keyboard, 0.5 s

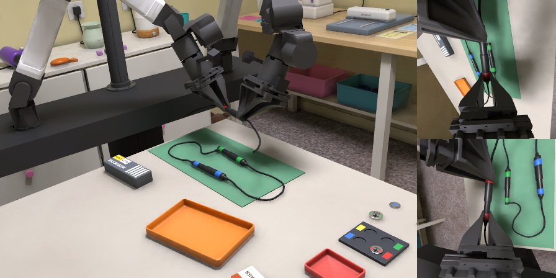R 10 392 1011, 42 89 -14, -84 33 -43, 12. L 49 391 949, -45 87 -21, 78 49 38, 15. Camera 1259, -3 43 90, 100 8 0

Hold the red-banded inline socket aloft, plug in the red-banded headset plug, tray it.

R> z22 L> w1 x10
